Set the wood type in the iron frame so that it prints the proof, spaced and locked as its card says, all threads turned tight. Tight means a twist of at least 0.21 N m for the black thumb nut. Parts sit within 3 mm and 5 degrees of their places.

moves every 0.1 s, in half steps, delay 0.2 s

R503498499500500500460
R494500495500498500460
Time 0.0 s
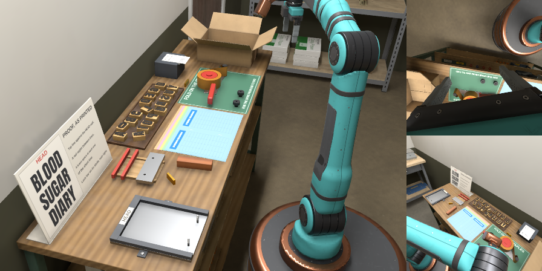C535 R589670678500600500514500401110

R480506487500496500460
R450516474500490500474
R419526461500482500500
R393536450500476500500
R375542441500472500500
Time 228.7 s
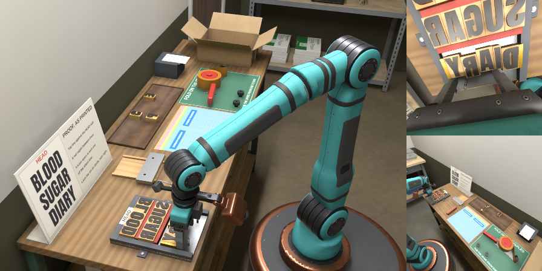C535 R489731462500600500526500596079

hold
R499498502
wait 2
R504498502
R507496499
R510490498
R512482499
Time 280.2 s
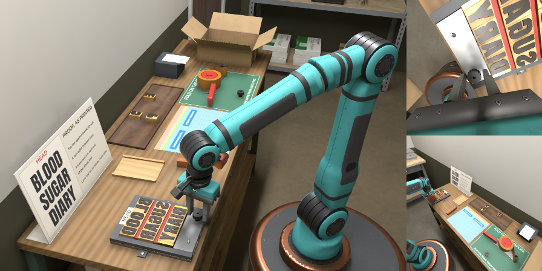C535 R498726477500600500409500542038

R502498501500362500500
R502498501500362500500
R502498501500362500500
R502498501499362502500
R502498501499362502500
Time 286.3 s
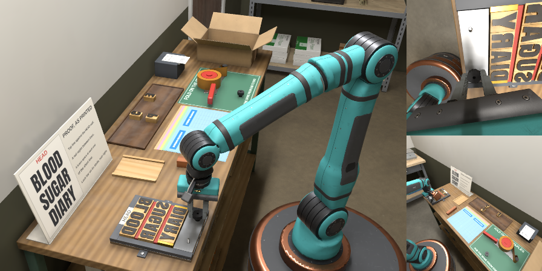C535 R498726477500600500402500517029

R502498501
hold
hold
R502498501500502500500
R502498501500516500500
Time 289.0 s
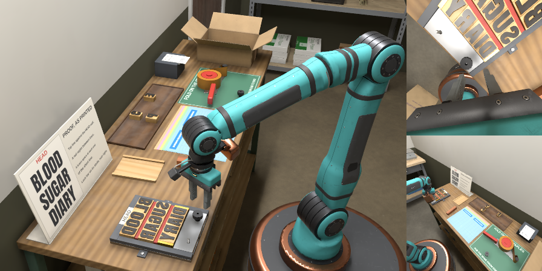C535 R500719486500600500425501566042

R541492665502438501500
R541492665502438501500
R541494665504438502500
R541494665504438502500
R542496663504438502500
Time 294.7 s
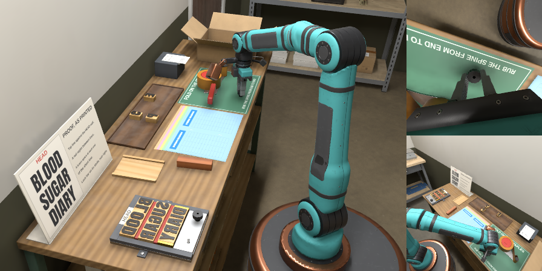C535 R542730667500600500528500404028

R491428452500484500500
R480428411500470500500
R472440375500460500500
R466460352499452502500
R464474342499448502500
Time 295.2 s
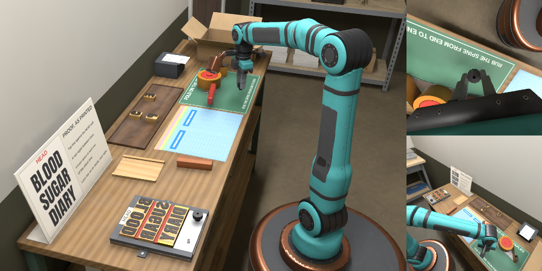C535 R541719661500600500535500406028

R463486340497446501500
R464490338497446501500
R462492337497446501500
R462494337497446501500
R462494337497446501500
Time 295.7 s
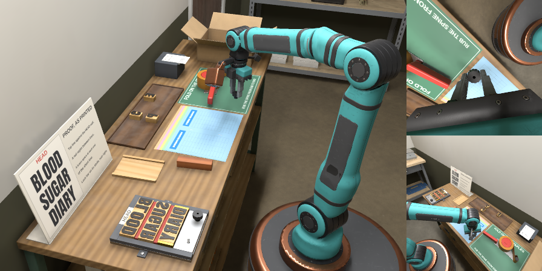C535 R532713625500600501570500429028

R462496337497446501500
R462496337497446501500
R462496337497446501500
R462498337497446501500
R461498339497446501500
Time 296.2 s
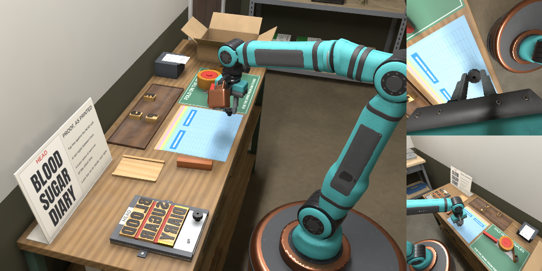C535 R525712594500600501591500458028

R461498339497446501500
R461500339497446501500
R461500339497446501500
R461500339497446501500
R461498339496446500500
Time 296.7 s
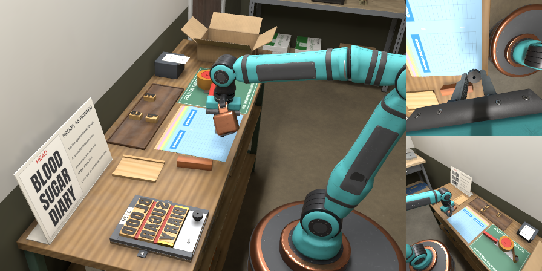C535 R516712557500600502600500500028

R462498337496446500500
R462500337496446500500
R461502336497446501500
R460502338497446501500
R460502338497444501500
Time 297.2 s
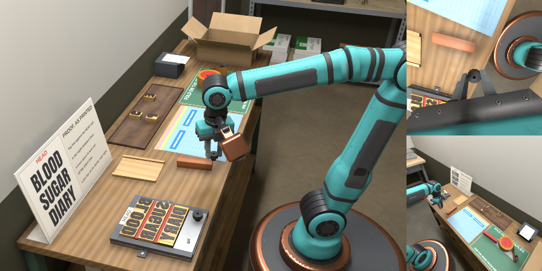C535 R509712526500600501594499535028

R461504336498444499500
R462506337498446499500
R461506336498446499500
R461508339496446500500
R462514346496448498500
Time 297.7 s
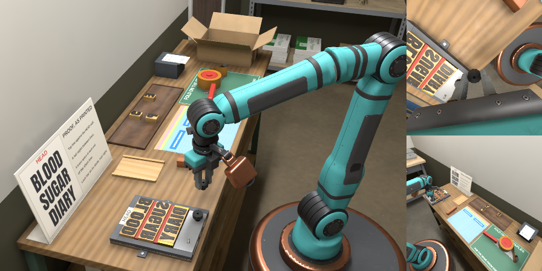C535 R501713492500600501573499569028

R467520359498454499500
R474528388498464499500
R481530418497474501500
R489526456497484501500
R494516481
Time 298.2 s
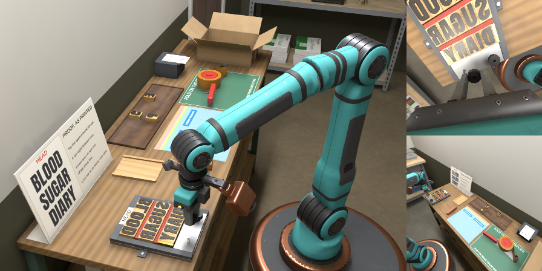C535 R494716461500600501544499590028

hold
R500502500
hold
hold
R502498501
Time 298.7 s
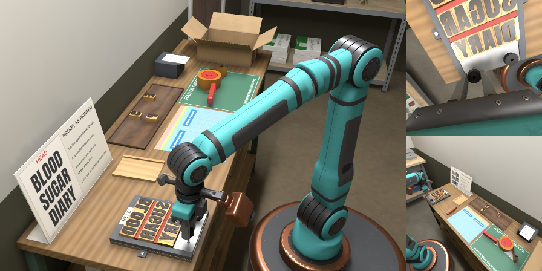C535 R493720455500600500538500593028

hold
R503498504
hold
hold
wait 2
R501502503
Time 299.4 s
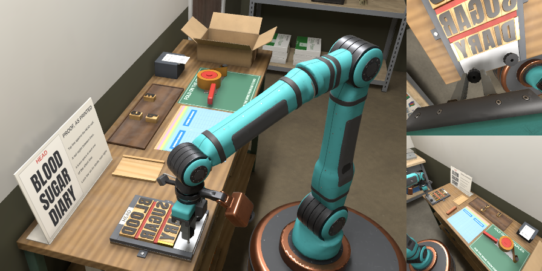C535 R493720455500600500538500593028

R501506503
R501510503
R502510501
R502512501
R502512501
R501514503
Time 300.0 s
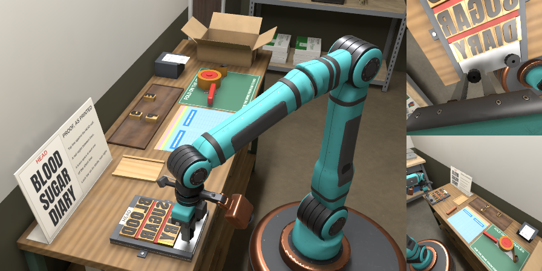C535 R492722455500600500538500593028

R501510503
hold
R503502504
hold
hold
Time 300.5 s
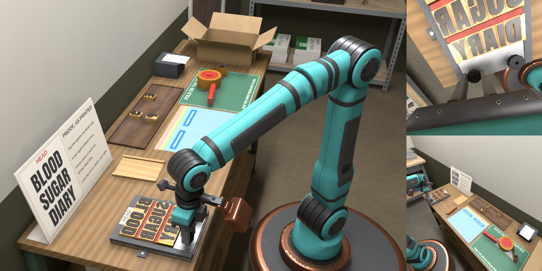C535 R492725455500600500538500593028

R503500504500546500500
R503500504500592500500
R503500504500628500500
R503500504500638500500
R503500504500640500500
R503500504500640500500
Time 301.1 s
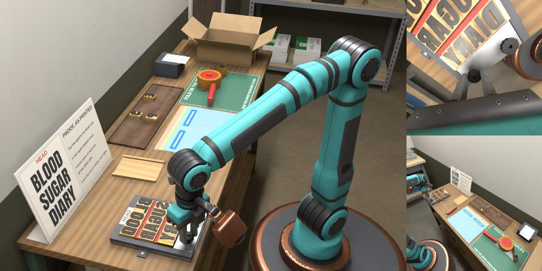C535 R492725455500600500578500563028

R503500504500640500500
R503500504500640500500
R503500504500640500500
R503500504500640500500
R503500504500640500500
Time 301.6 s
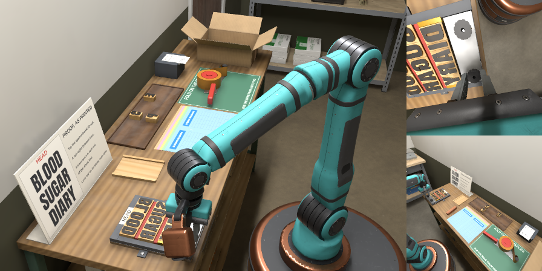C535 R492725455500600500594500465028

R503500504500640500500
R503500504500640500500
R503500504500640500500
R503500504500642500500
R503500504501642498500
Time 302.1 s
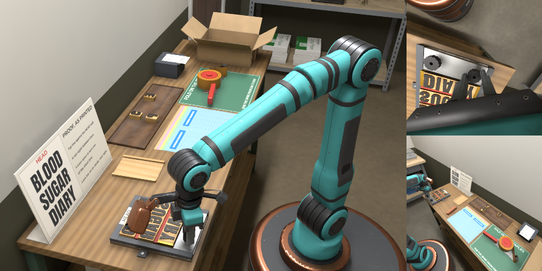C535 R492725455500600499519500402028

R503500504501640498500
R503500504501640498500
R503500504500640500500
R503500504501640498500
R503500504501640498500
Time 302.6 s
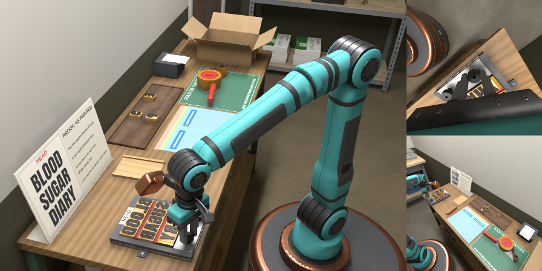C535 R492725455500600499425499434028

R503500504501640498500
R503500504501636498500
R503500504501600498500
hold
hold
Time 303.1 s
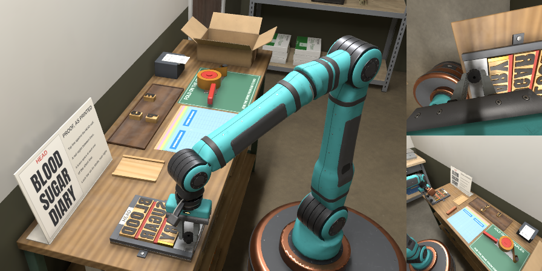C535 R492725455500600500404500529028

hold
hold
R503500504500500500510
hold
hold
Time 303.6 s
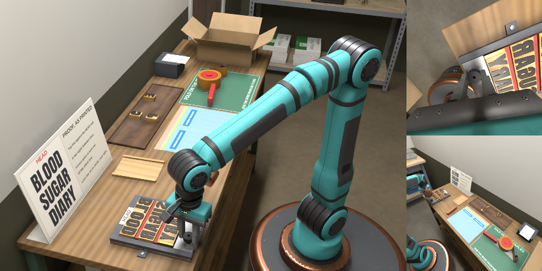C535 R492725455500600500409500542029

hold
R502496501501480498500
R502498501500438500500
R502498501500396500500
R502498501500370500500
R502496501500364500500
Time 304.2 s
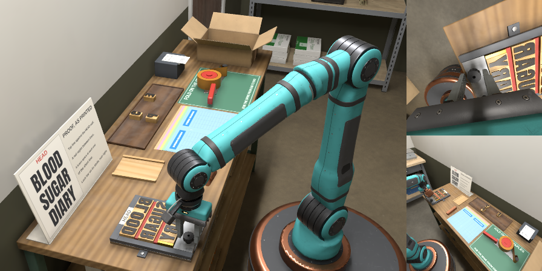C535 R493725455500600500405500532038

R502496501500362500500
R501498503499364502500
R501498503499362502500
R501498503499364502500
R502496501500362500500
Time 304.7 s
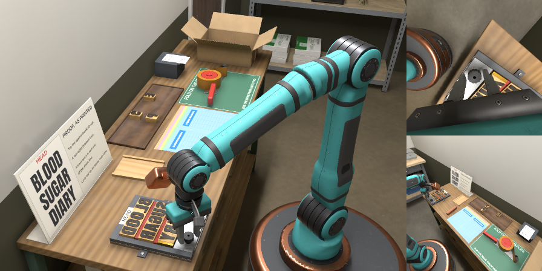C535 R493725455500600500421501439038

R502498501500364500500
R502498501500362500500
R502498501498364499500
R501496503498362499500
R501496503498364499500
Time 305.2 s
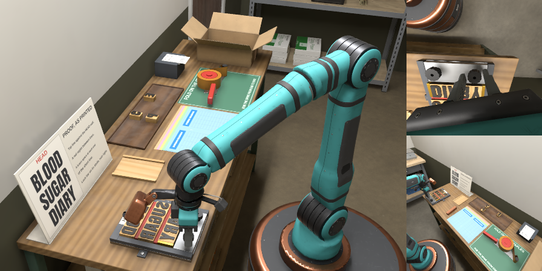C535 R492726455500600501511501401038

R501498503498362499500
R502498501498364499500
R502498501500362500500
R502498501500364500500
R502498501500362500500
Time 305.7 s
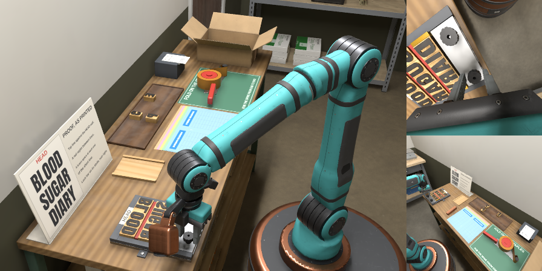C535 R492725455500600500590500457038

R501498503499364497500
R501498503499362497500
R501496503501364498500
R502496501500364500500
R502496501500364500500
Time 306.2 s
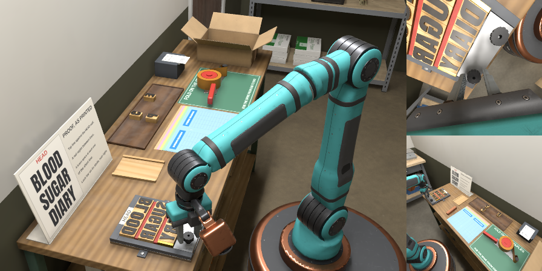C535 R492725455500600500584500554038

R502498501500362500500
R502498501501370498500
R502498501500408500500
R502498501500452500500
hold
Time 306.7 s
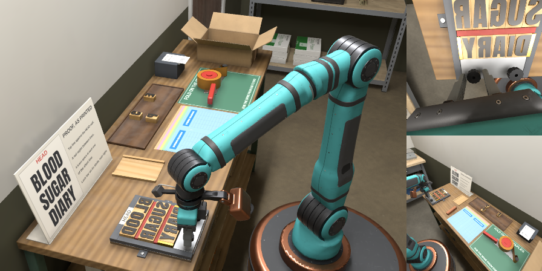C535 R492725455500600500498500600038

hold
hold
R501498503502502501480
hold
R502498501500500500500
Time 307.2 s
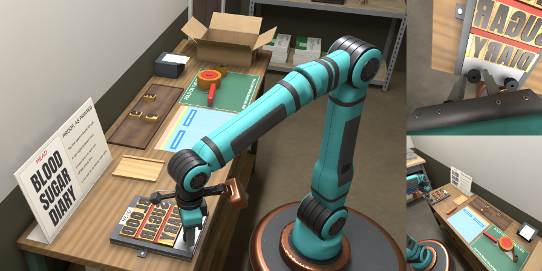C535 R493725455500600500478500597038

hold
R501498503500506500500
R501498503500546500500
R501498503500590500500
R501498503500624500500
R501498503500634500500
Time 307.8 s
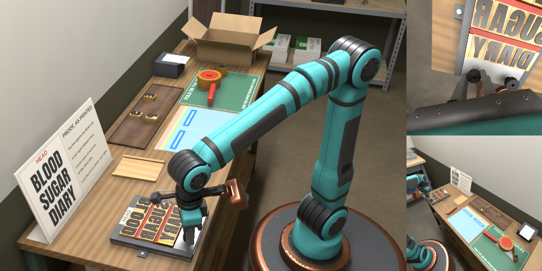C535 R493725455500600500483500599029

R501498503500638500500
R501498503500638500500
R501498503500638500500
R501498503500638500500
R503498504500638500500
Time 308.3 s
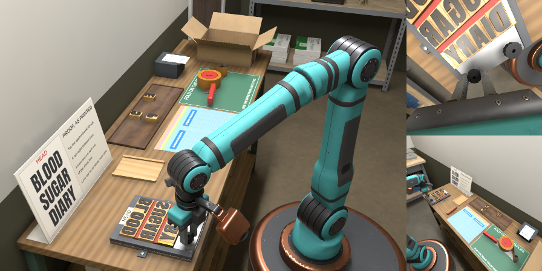C535 R492726455500600500571500571029

R502498505500640500500
R502498505500638500500
R503498504502638501500
R503498504502638501500
R503498504502640501500
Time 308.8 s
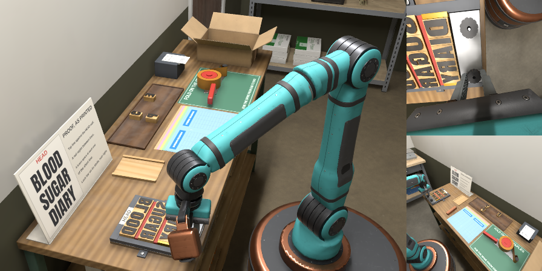C535 R492726455500600500597500477029

R503498504502640501500
R503498504502638501500
R503498504502638501500
R503498504502638501500
R503498504502638501500
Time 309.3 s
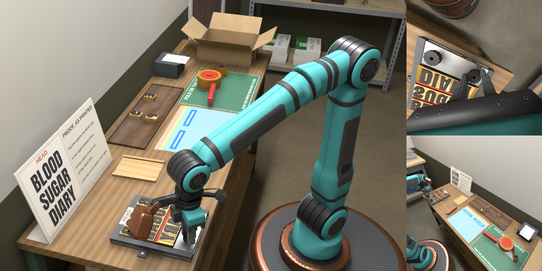C535 R492726455500600500531500405029

R503498504502638501500
R503498504500638500500
R503498504501640498500
R503498504501638498500
R504498502501638498500
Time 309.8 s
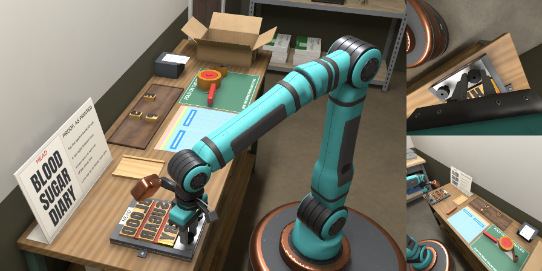C535 R492726455499600500436499423029

R504498502501638498500
R504498502501638498500
R502498501500610500500
R501496503500564500500
hold
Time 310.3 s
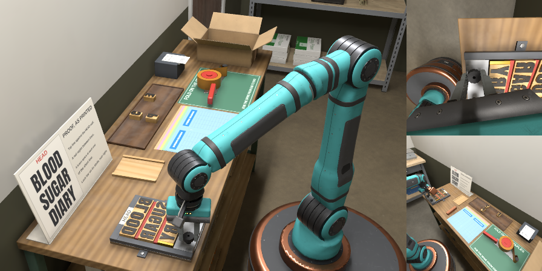C535 R492726455499600500401499515029

hold
hold
R501496503500500500510
R501496503500500500509
hold
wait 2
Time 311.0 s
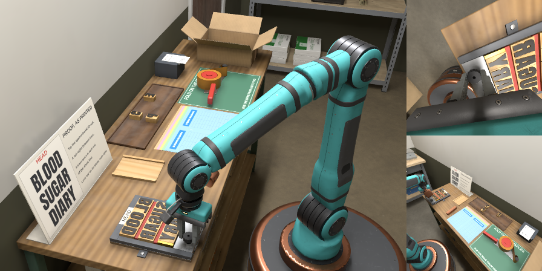C535 R492726455500600500409500542029

R502498501
R502498501500490500500
R502498501500450500500
R502498501500408500500
R502498501500376500500
R502498501500366500500
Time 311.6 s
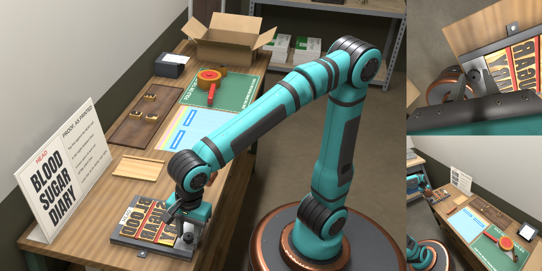C535 R492726455500600500407500536038

R504498502500362500500
R504498502500362500500
R502498501500362500500
R501496503500362500500
R501496503499362502500
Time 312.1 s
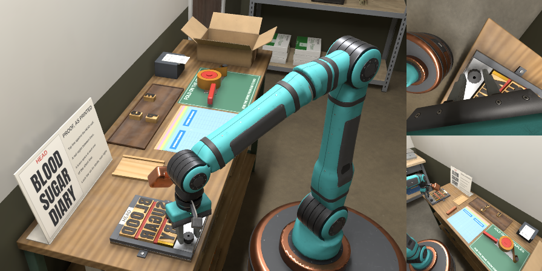C535 R493726455500600500417500444038

R501496503497364501500
R502498501497364501500
R502498501498364499500
R502498501500362500500
R501498503500362500500
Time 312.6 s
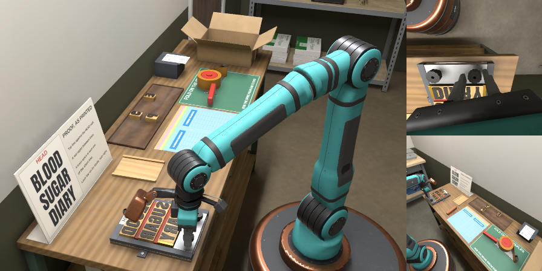C535 R492726455500600500505500400038

R501498503500362500500
R501498503498364499500
R502496501498364499500
R502496501498364499500
R502498501500362500500
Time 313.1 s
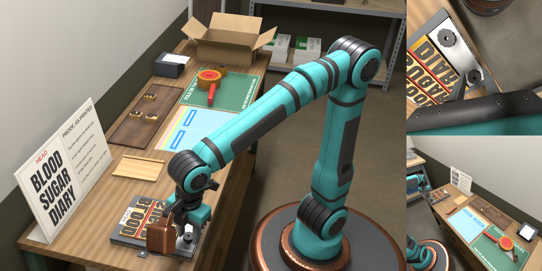C535 R492726455500600501588501452038

R501498503501362498500
R501498503501362498500
R502498501501364498500
R502498501500364500500
R502498501500364500500
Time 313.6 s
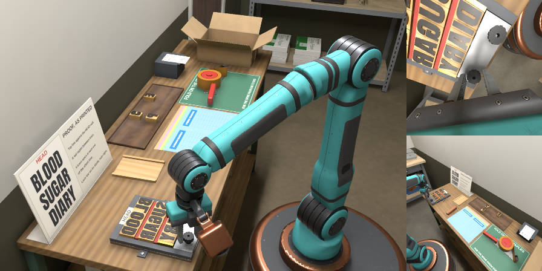C535 R492726455500600500587500549038

R501496503500362500500
R502498501501364498500
R502498501501396498500
R502498501501440498500
hold
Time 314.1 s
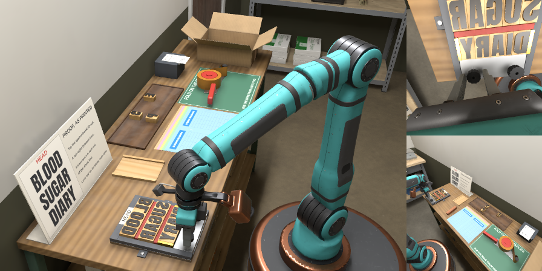C535 R492726455500600500494500600038

hold
hold
R502498501499500502480
hold
hold
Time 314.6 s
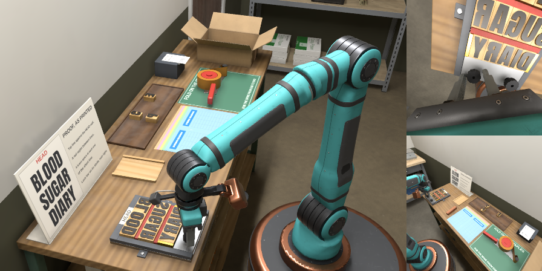C535 R492726455500600500478500597038

hold
R501498503500502500500
R501498503500534500500
R501498503500578500500
R501498503500616500500
R501498503500632500500
